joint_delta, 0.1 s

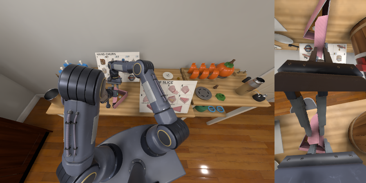R joints -11 74 10 50 -11 80 49, 543 6 103, -38 19 -91, 44 90 1, 24. L joints -53 55 -42 118 -36 -24 41, 507 14 144, 60 -29 -75, 44 90 0, 21. Torso joints 559. Base. Camera 41 -24 781, 52 -18 -83, -33 -94 0

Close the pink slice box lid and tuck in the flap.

R497497494490493498497500 L500501500500500500500499
